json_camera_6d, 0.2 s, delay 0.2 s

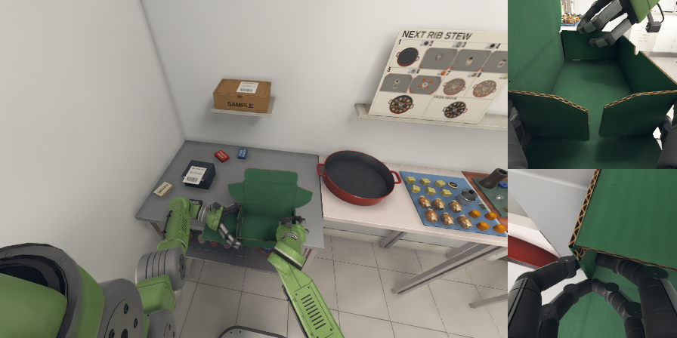R 149 203 747, 26 -11 96, -95 12 27, 6, tips 19 -12 144, 18 10 142, -18 3 146, -18 -6 145. L -38 220 784, 96 28 8, -14 71 -69, 126, tips 18 86 139, 18 -85 140, -18 -83 141, -18 84 140. Base. Camera 749, 0 -69 -72
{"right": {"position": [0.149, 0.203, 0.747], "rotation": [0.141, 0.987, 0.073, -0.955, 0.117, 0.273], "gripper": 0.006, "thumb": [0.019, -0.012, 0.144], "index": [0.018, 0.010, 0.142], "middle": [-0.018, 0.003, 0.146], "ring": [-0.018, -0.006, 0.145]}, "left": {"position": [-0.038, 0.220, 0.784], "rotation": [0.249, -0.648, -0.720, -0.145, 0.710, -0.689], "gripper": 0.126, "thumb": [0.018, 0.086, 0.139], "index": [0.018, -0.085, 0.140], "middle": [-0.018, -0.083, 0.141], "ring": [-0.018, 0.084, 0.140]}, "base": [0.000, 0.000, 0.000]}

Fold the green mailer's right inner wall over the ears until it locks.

{"right": {"position": [0.148, 0.208, 0.751], "rotation": [0.135, 0.988, 0.070, -0.956, 0.112, 0.271], "gripper": 0.000, "thumb": [0.019, 0.006, 0.134], "index": [0.018, -0.003, 0.136], "middle": [-0.018, -0.028, 0.126], "ring": [-0.018, 0.021, 0.128]}, "left": {"position": [-0.037, 0.221, 0.784], "rotation": [0.251, -0.646, -0.721, -0.147, 0.710, -0.688], "gripper": 0.126, "thumb": [0.018, 0.086, 0.139], "index": [0.018, -0.084, 0.141], "middle": [-0.018, -0.084, 0.140], "ring": [-0.018, 0.085, 0.140]}, "base": [0.000, 0.000, 0.000]}
